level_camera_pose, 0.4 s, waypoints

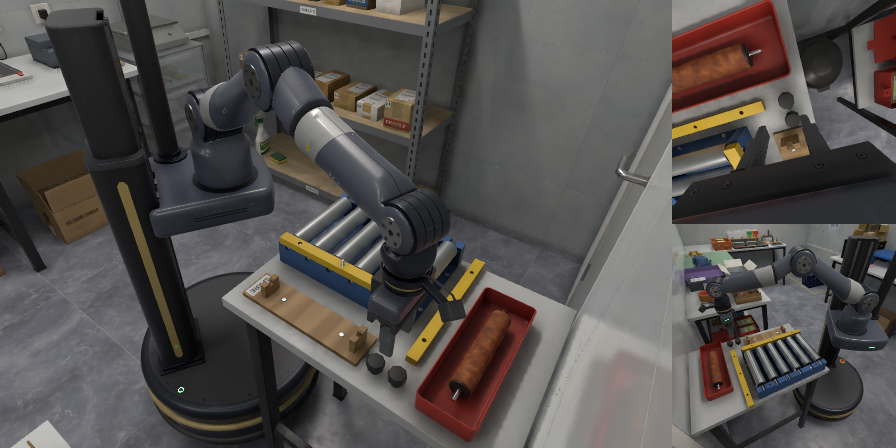R 102 549 428, 0 100 0, -60 0 -80, 46. Base. Camera 1430, 1 61 79, 100 -1 0
R525637357500600500440500420046 B500500500

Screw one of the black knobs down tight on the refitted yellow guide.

R527647353501600500440500420046
